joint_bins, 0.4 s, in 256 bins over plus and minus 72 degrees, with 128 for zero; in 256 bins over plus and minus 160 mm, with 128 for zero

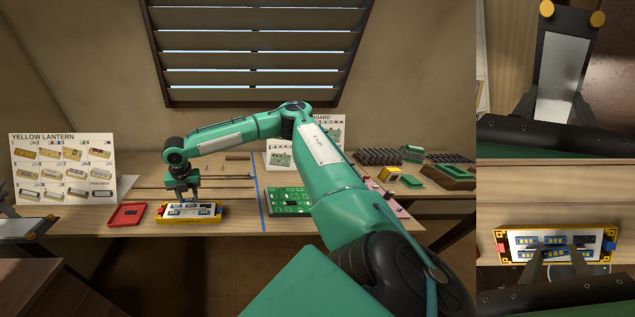R joints 103 37 -107 106 97 -79 93, 561 -152 89, 0 -1 -100, -45 -89 1, 43. L joints 90 36 -83 62 -93 96 80, 750 327 127, 0 -1 -100, -81 59 -1, 57. Torso joints 508. Base. Camera 127 -53 547, 66 -50 -56, -61 -80 0

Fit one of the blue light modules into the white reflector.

126 127 126 133 124 132 149 91 128 128 128 128 128 128 128 122 128 128 128 128
